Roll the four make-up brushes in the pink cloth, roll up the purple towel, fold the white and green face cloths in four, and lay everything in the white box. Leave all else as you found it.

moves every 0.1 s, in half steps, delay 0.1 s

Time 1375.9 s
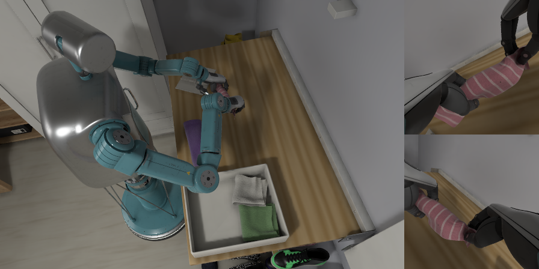C557 R512744434493597523592498539001t516541623i522556625m504558625e480717343 L500752465510598484408502460003t515459622i521441624m504441624e410727496

hold
B499500500
B498499499
B497498498
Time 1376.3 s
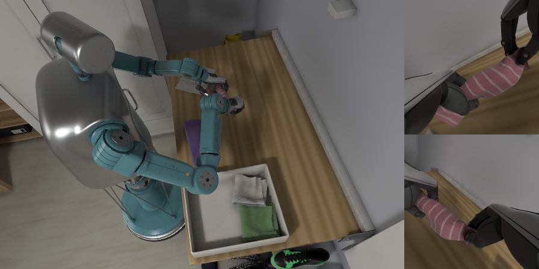C557 R512744434493597523592498539001t516541623i522556625m504558625e480717343 L500752464510598484408502460003t515459622i521441624m504441624e410727495

B496497498
B495496498
B494495497
B493495497
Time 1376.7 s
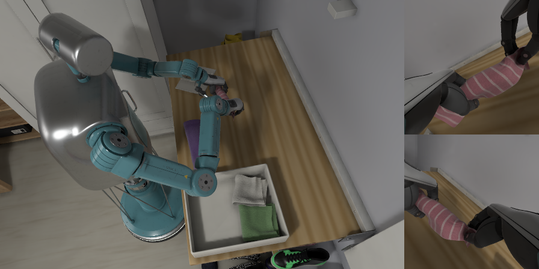C557 R511744431493597523592498538001t516541623i522556625m504558625e478717340 L499752462510598484408502461003t515459622i521441624m504441624e410727493

B493494496
B493494496
B492494496
B492494496
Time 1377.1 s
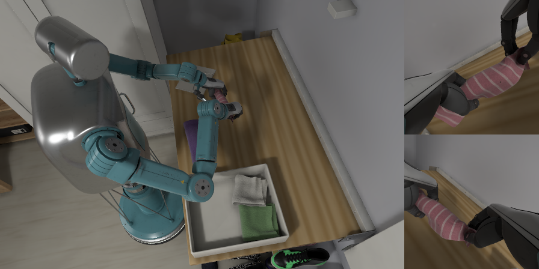C557 R509744426493597523593498537001t516541623i522556625m504558625e475717335 L498752457509598484408502462003t515459622i521441624m504441624e409727489

L498498501 B492494496
B492494496
B493495496
B494496497
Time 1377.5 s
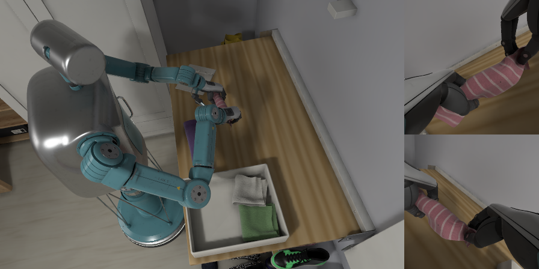C557 R507744421494597523593498536001t516541623i522556625m504558625e472717330 L496752451509598483407502463003t515459622i521441624m504441624e408727485

B494496498
B495496498
B497497498
B498499499
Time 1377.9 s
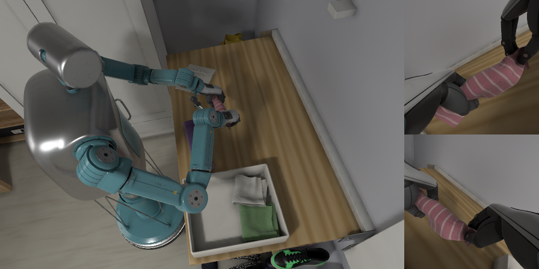C557 R506744417494597523594498535001t516541623i522556625m504558625e471717327 L495752448509598483407502464003t515459622i521441624m504441624e407727483

hold
B499500500
B499498499
B497497498
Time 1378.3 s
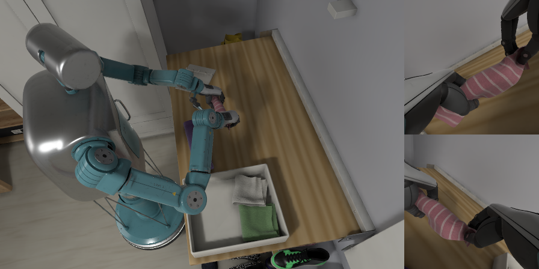C557 R506744417494597523594498535001t516541623i522556625m504558625e470717327 L495752448509598483407502464003t515459622i521441624m504441624e407727482

B496497498
B495496497
B494495497
B493495497
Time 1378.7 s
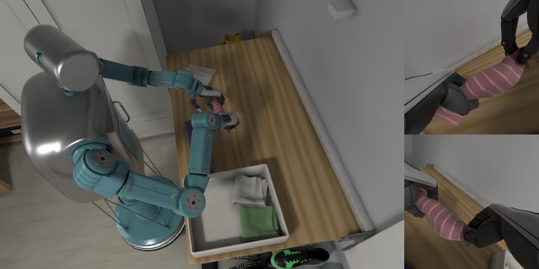C557 R505744414494597523594498534001t516541623i522556625m504558625e468717324 L494752445509598483407502464003t515459622i521441624m504441624e406727479

B492495496
B492494496
B492494496
B492494496
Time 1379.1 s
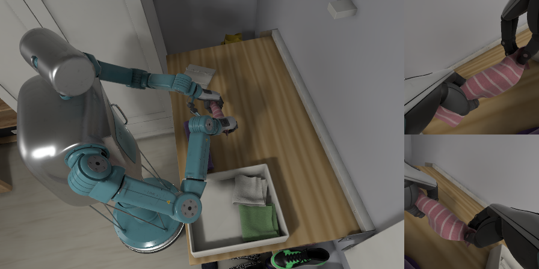C557 R503744409494597523594498533001t516541623i522556625m504558625e465717319 L492752440509598483406502465003t515459622i521441624m504441624e405727476

B492494496
B492494496
B493495496
B494496497
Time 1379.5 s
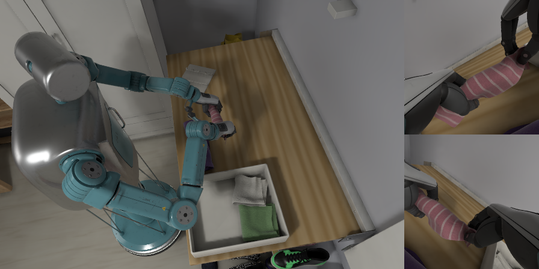C557 R501744403495597523595498532001t516541623i522556625m504558625e462717314 L491752434509598483406502467003t515459622i521441624m504441624e404727472

B495496498
B496497498
hold
B499499499
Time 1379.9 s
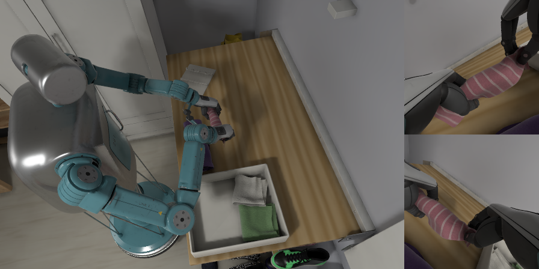C557 R499744400495597523595498531001t516541623i522556625m504558625e460717312 L490752431508598483406502467003t515459622i521441624m504441624e403727470

hold
B497498499
B495496498
B494495497
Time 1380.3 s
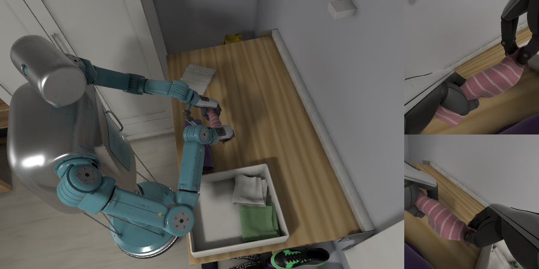C557 R499744399495597523595498531001t516541623i522556625m504558625e459717311 L489752431508598483405502468003t515459622i521441624m504441624e402727468

B494495497
B495496497
B497498498
hold
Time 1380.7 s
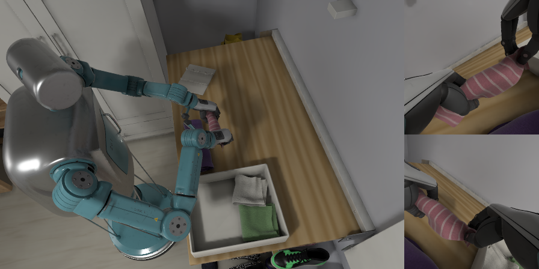C557 R497744395495597524595498530001t516541623i522556625m504558625e457717308 L488752426508598483405502468003t515459622i521441624m504441624e402727466

B499499500
B499498499
B498496498
B498495498
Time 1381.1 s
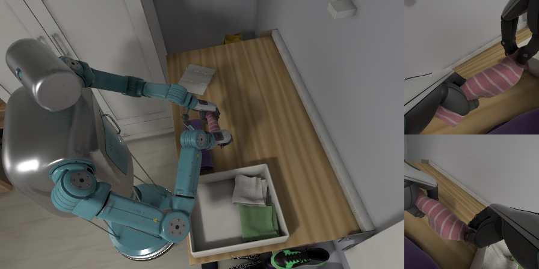C557 R497744394495597523595498530001t516541623i522556625m504558625e457717306 L488752426508598483405502469003t515459622i521441624m504441624e402727465

B497494498
B496493497
B496493496
B496492496
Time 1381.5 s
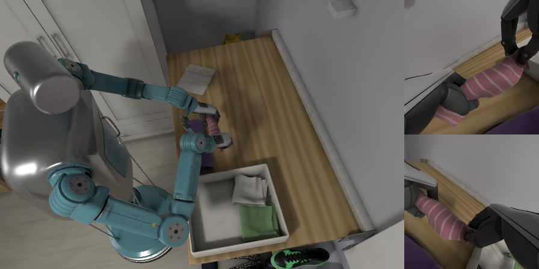C557 R497744390495597523596498529001t516541623i522556625m504558625e456717302 L488752422508598483405502469003t515459622i521441624m504441624e402727461

B496491496
B496491496
B496491496
B495491496
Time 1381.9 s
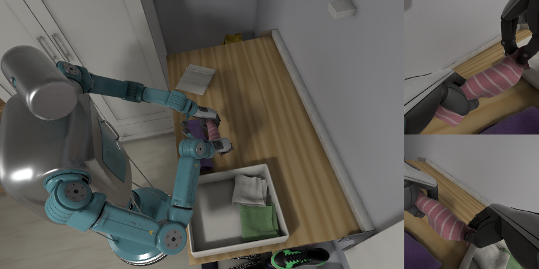C557 R497744384496597524596498528001t516541623i522556625m504558625e454717297 L488752416508598483404502471003t515459622i521441624m504441624e403727456

B495491496
B496491496
B496492497
B496493497
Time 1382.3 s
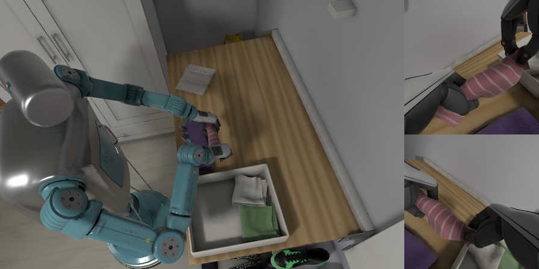C557 R496744378496597524596498527001t516541623i522556625m504558625e453717292 L488752410508598483404502472003t515459622i521441624m504441624e403727452

B497493497
B497494497
B498495498
B498497499
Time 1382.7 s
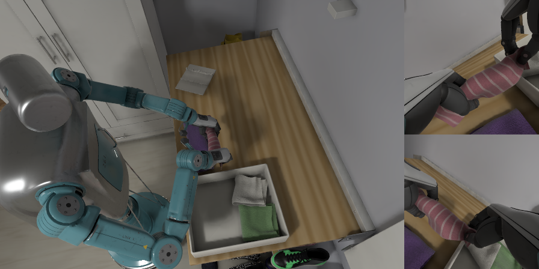C557 R496744374496597524597498526001t516541623i522556625m504558625e452717288 L488752406507598483404502473003t515459622i521441624m504441624e403727449

B499498499
hold
B500499499
B499498499
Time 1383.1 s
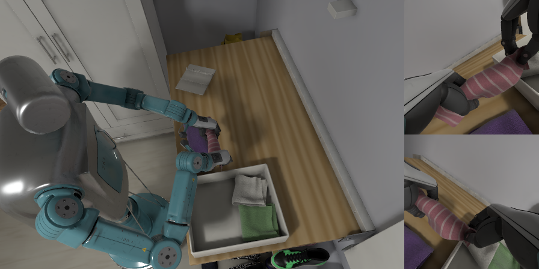C557 R496744373496597524597498526001t516541623i522556625m504558625e451717287 L488752405507598483404502473003t515459622i521441624m504441624e403727448

B498497499
B498496499
B498495498
B497494497
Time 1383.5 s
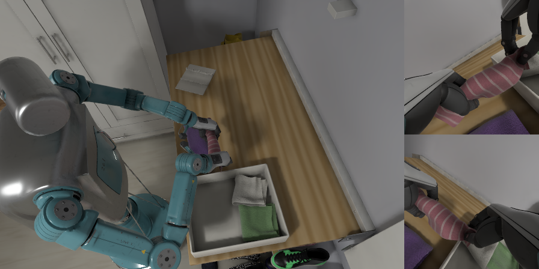C557 R495744371496597524597498525001t516541623i522556625m504558625e451717285 L487752403507598483404502473003t515459622i521441624m504441624e403727446

B496493497
B496492497
B496492496
B496491496
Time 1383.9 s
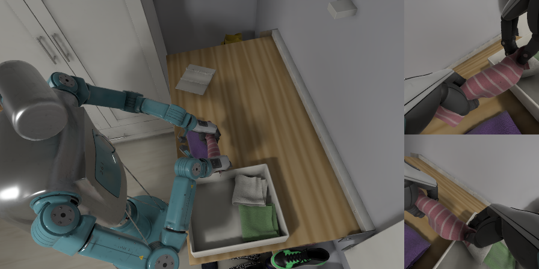C557 R495744365496597524597498524001t516541623i522556625m504558625e449717281 L487752397507598482403502474003t515459622i521441624m504441624e403727442

B496491496
B495491496
B495491496
B496491496
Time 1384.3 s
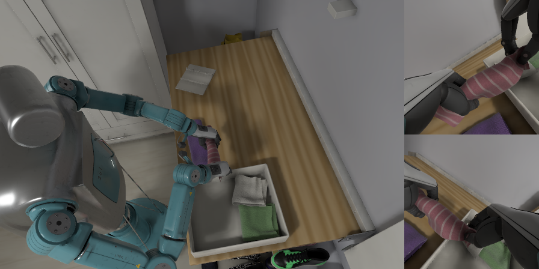C557 R494744360497597524597498523001t516541623i522556625m504558625e447717275 L487752392507598482403502475003t515459622i521441624m504441624e404727437

B496492496
B496492496
B496493497
B497494497
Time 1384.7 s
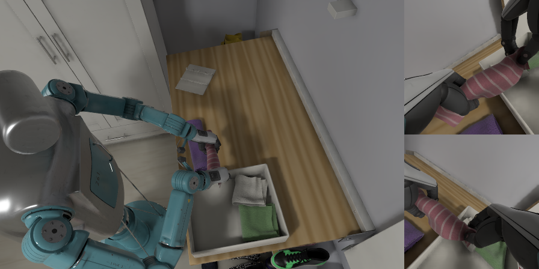C557 R493744355497597524597498522001t516541623i522556625m504558625e446717270 L486752387507598482403502477003t515459622i521441624m504441624e404727433

B498495498
B498496498
B499497499
hold
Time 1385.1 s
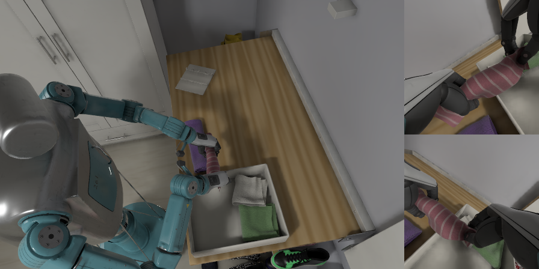C557 R493744351497597524598498521001t516541623i522556625m504558625e445717268 L486752384507598482403502477003t515459622i521441624m504441624e404727430

hold
B499499499
B498497499
B498496498
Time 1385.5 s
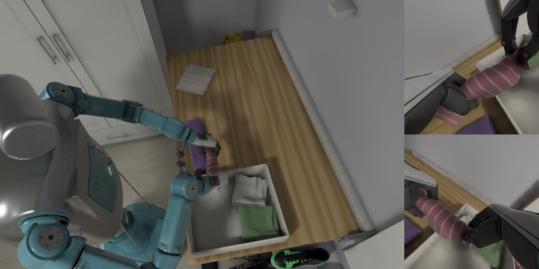C557 R493744351497597524598498521001t516541623i522556625m504558625e445717267 L486752383507598482403502477003t515459622i521441624m504441624e404727430

B498495498
B497494497
B497494497
B496493497
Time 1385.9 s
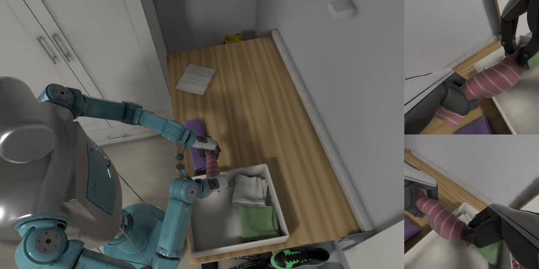C557 R492744347497597524598498521001t516541623i522556625m504558625e443717264 L486752379506598482402502478003t515459622i521441624m504441624e404727427

B496492497
B496491496
B496491496
B495491496
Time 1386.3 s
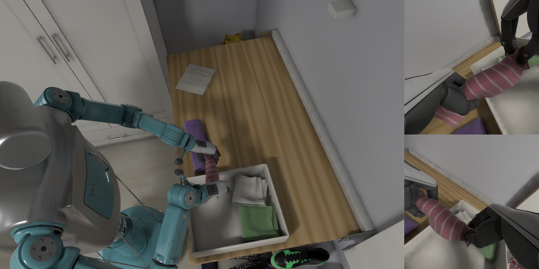C557 R491744341498597524598498519001t516541623i522556625m504558625e442717259 L485752374506598482402502479003t515459622i521441624m504441624e404727422

B495491496
B495491496
B496491496
B496491496
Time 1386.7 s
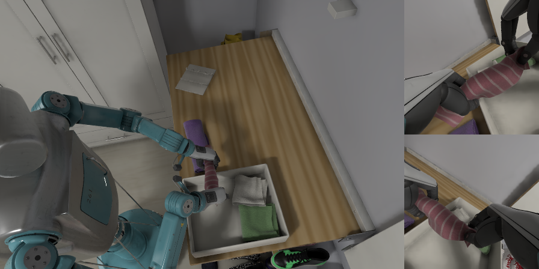C557 R490744336498597524598498518001t516541623i522556625m504558625e440717254 L485752369506598482402502480003t515459622i521441624m504441624e404727417

B496492496
B497494497
B498495498
B498495498
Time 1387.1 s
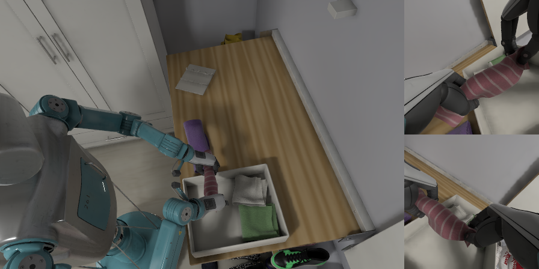C557 R489744331498597524598498517001t515541623i522556625m504558625e438717250 L484752363506598482402502481003t515459622i521441624m504441624e404727414

B498496498
hold
B499499500
hold
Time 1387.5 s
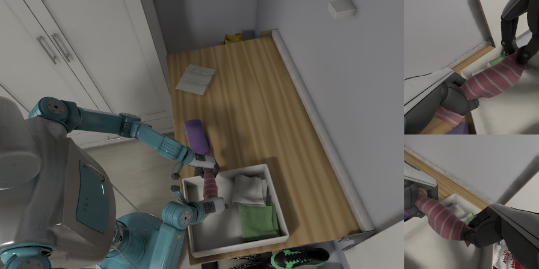C557 R489744329498597524599498517001t515541623i522556625m504558625e437717248 L484752362506598482402502482003t515459622i521441624m504441624e404727412

B499498499
B499497498
B498496498
B497495498
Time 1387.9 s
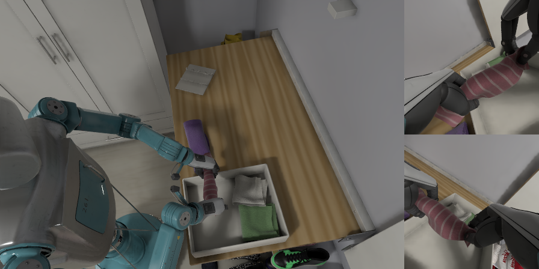C557 R489744328498597524599498517001t515541623i522556625m504558625e437717247 L484752360506598482402502482003t515459622i521441624m504441624e404727411

B497493497
B497492496
B496492496
B495491496
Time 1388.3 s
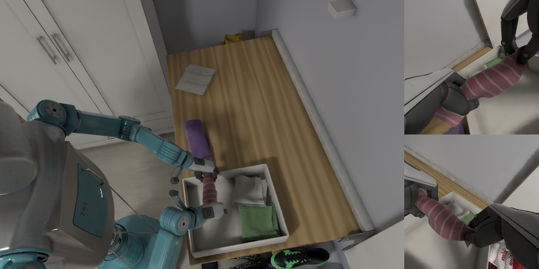C557 R488744323499597524599498516001t515541623i522556625m504558625e435717242 L483752356506598482401502483003t515459622i521441624m504441624e404727407

B495491496
B496491496
B496491496
B496491496
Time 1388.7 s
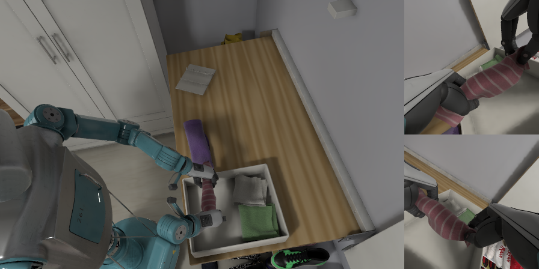C557 R486744318499597524599498514001t515541623i522556625m504558625e433717237 L482752350505598482401502484003t515459622i521441624m504441624e403727402

B496492497
B496493497
B496493497
B497494497
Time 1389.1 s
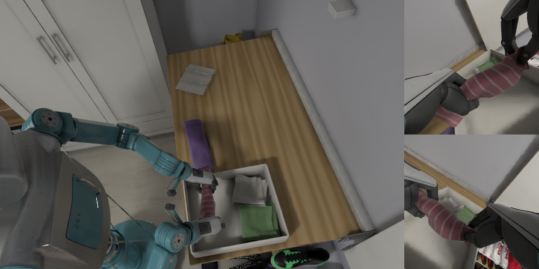C557 R485744313499597524599498513001t515541623i522556625m504558625e431717233 L481752345505598482401502485003t515459622i521441624m504441624e403727398

B498495498
B499497499
B499498499
hold
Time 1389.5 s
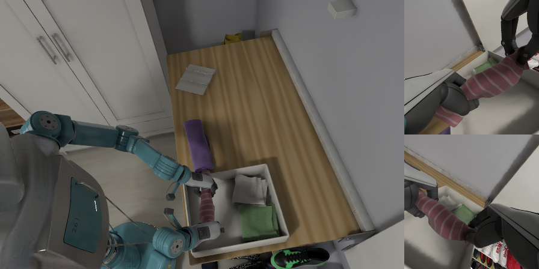C557 R485744310499597524599498513001t515541623i522556625m504558625e430717231 L481752342505598482401502486003t515459622i521441624m504441624e403727396

hold
hold
hold
R497504499501500502500 L500504500
